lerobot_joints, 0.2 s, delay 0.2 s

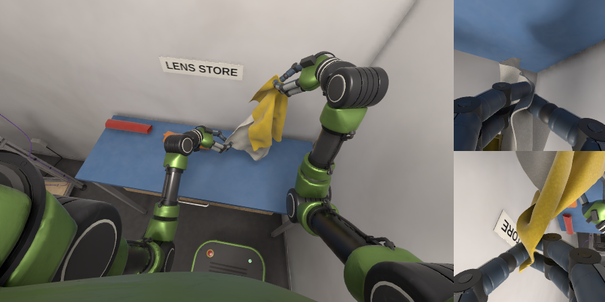R joints -8 28 136 8 -92 -140, 581 -66 1331, 43 58 -70, -90 28 -33, 0, tips 0 -8 146, 12 5 148, -12 4 147. L joints 1 -6 116 27 -55 -141, 539 82 1033, 26 -77 -59, 93 36 -7, 0, tips 0 3 141, 12 -7 144, -12 -7 145. Torso joints 720. Base. Camera 100 12 1710, 51 9 -86, 17 -99 0
{"right_j1.pos": -7.6, "right_j2.pos": 27.6, "right_j3.pos": 135.8, "right_j4.pos": 8.1, "right_j5.pos": -92.3, "right_j6.pos": -140.0, "right_grip.pos": 0, "right_thumb_x.pos": 0.0, "right_thumb_y.pos": -7.9, "right_thumb_z.pos": 145.8, "right_index_x.pos": 11.5, "right_index_y.pos": 4.6, "right_index_z.pos": 147.9, "right_middle_x.pos": -11.5, "right_middle_y.pos": 4.1, "right_middle_z.pos": 147.1, "left_j1.pos": 1.2, "left_j2.pos": -5.8, "left_j3.pos": 116.3, "left_j4.pos": 26.8, "left_j5.pos": -55.4, "left_j6.pos": -141.1, "left_grip.pos": 0, "left_thumb_x.pos": 0.0, "left_thumb_y.pos": 2.9, "left_thumb_z.pos": 141.1, "left_index_x.pos": 11.5, "left_index_y.pos": -6.6, "left_index_z.pos": 144.4, "left_middle_x.pos": -11.5, "left_middle_y.pos": -7.5, "left_middle_z.pos": 144.8, "t1.pos": 719.6, "forward.pos": 0.0, "left.pos": 0.0, "turn_left.pos": 0.0}

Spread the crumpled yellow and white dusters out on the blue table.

{"right_j1.pos": -5.2, "right_j2.pos": 27.8, "right_j3.pos": 136.4, "right_j4.pos": 9.1, "right_j5.pos": -94.1, "right_j6.pos": -141.6, "right_grip.pos": 0, "right_thumb_x.pos": 0.0, "right_thumb_y.pos": 5.0, "right_thumb_z.pos": 139.9, "right_index_x.pos": 11.5, "right_index_y.pos": -7.4, "right_index_z.pos": 142.2, "right_middle_x.pos": -11.5, "right_middle_y.pos": -6.6, "right_middle_z.pos": 142.2, "left_j1.pos": 7.1, "left_j2.pos": -6.4, "left_j3.pos": 124.6, "left_j4.pos": 23.9, "left_j5.pos": -66.0, "left_j6.pos": -144.7, "left_grip.pos": 0, "left_thumb_x.pos": 0.0, "left_thumb_y.pos": -7.6, "left_thumb_z.pos": 135.8, "left_index_x.pos": 11.5, "left_index_y.pos": 4.2, "left_index_z.pos": 139.3, "left_middle_x.pos": -11.5, "left_middle_y.pos": 5.4, "left_middle_z.pos": 138.8, "t1.pos": 719.6, "forward.pos": 0.0, "left.pos": 0.1, "turn_left.pos": 0.0}
